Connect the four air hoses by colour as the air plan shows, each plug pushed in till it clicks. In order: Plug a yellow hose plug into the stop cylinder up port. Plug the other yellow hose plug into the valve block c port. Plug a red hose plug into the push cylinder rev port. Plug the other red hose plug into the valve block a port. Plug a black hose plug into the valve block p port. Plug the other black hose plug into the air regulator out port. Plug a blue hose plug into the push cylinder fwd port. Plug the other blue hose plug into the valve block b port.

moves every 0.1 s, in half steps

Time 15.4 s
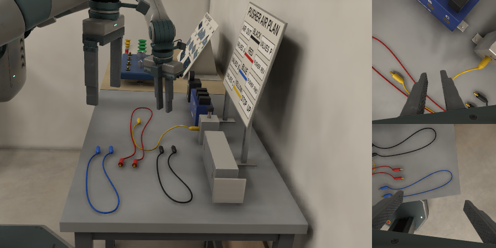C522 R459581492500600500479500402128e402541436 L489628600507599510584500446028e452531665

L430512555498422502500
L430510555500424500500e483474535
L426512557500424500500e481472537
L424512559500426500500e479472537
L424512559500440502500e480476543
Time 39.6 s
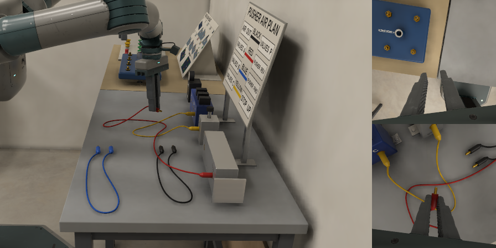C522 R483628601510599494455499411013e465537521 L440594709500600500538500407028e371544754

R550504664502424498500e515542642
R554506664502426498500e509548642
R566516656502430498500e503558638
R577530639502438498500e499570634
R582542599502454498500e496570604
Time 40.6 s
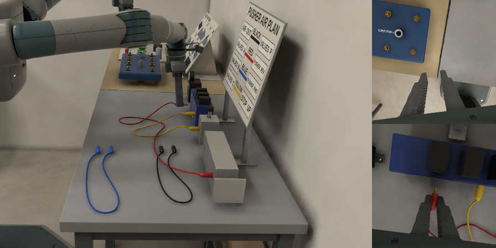C522 R504637638512599501509500400013e466553558 L440594709500600500538500407028e371544754

hold
R500500498
R502500498
R510500506
R518500509
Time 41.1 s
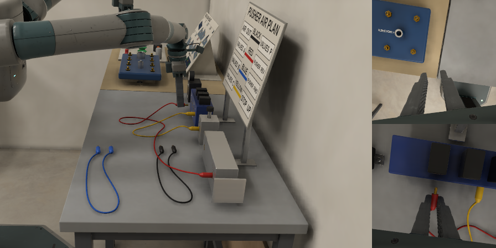C522 R505637638512599501509500400013e466554558 L440594709500600500538500407028e371544754

R524500511
R524500507
R526498503
R528496501
R532496501
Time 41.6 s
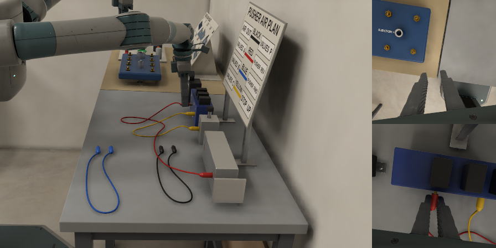C522 R509637640511599501509500400013e465556563 L439594709500600500538500407028e371544754

R538500501
R530500499
hold
hold
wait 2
R510500498
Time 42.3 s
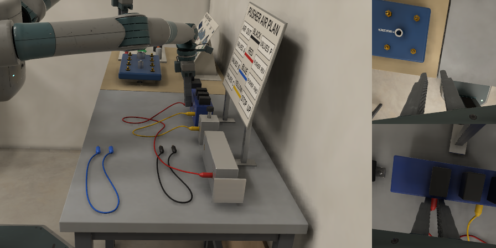C522 R511637640510599500509499400013e465558565 L439594709500600500538500407028e371544754

R504500498502500496515
R502500498
hold
R496500498502500498500
R494494498
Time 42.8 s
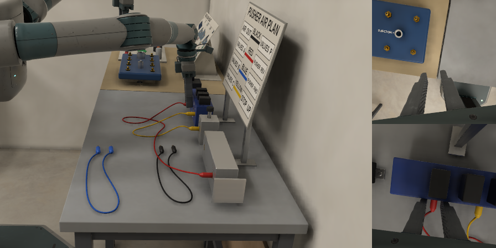C522 R512637640512599501509500400028e465557564 L440594709500600500538500407028e371544754

R480466497
R462428495
R440390492
R422372491
R420380491
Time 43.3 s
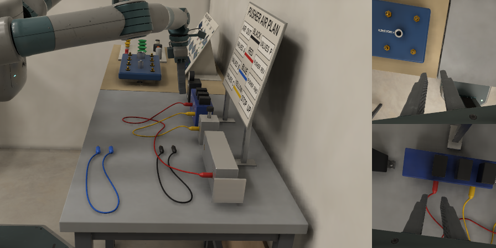C522 R503621639513599502509500400028e465547559 L440594709500600500538500407028e371544754

R428400491
R452436494
R474464495
hold
hold
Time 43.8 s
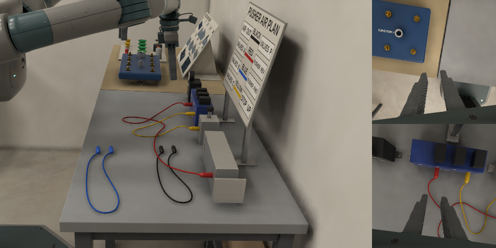C522 R496611639512599501509500400028e464538556 L440594709500600500538500407028e371544754

hold
hold
hold
B500499499
B501490490
B502475475
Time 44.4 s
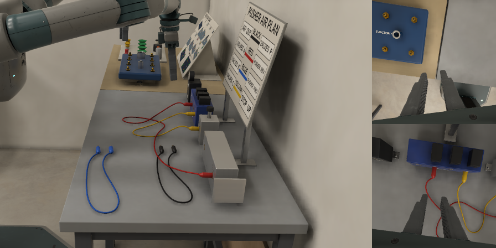C522 R497611635512599500507499400028e463538553 L442594706500600499536499407028e372544753

B502460460
B502454454
B502457457
B501470470
hold
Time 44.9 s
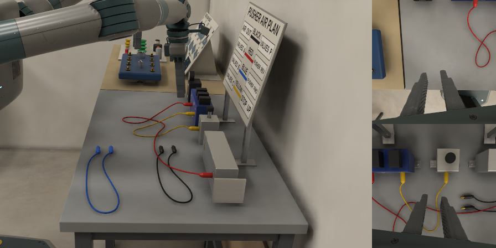C522 R504611590512599501494502400028e459538516 L459593668499600501523501403028e397544727

hold
hold
hold
hold
hold
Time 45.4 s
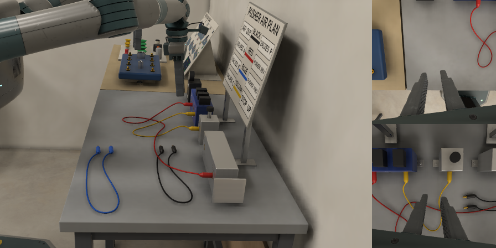C522 R503611593512599499494500400028e459538517 L459594671500600500523500403028e397544727

hold
hold
hold
hold
hold
